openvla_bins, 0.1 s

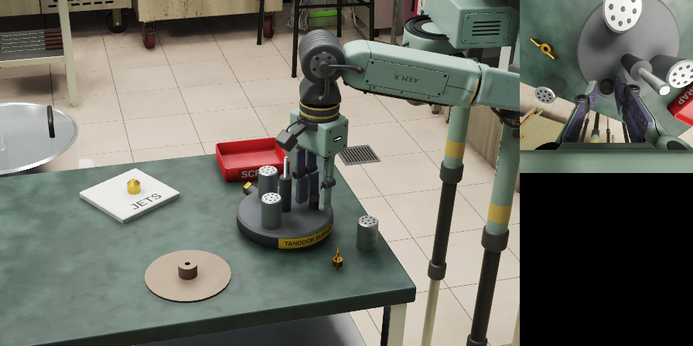R 94 36 1446, 0 87 49, -66 -37 65, 29. Base. Camera 803, 0 -87 -49

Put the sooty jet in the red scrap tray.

128 128 128 128 164 148 62 128 128 128
